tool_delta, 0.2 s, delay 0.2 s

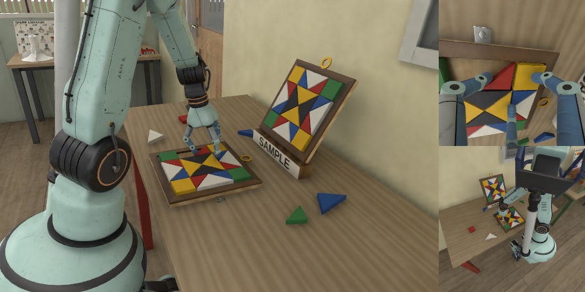R -21 462 859, 21 98 0, 98 -21 -1, 76, tips 0 -46 147, 39 23 146, -40 23 147. Base. Camera 1323, 1 47 88, 100 -2 0

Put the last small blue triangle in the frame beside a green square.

R500505500500500500501t500500500i500500500m501500499 B500500500
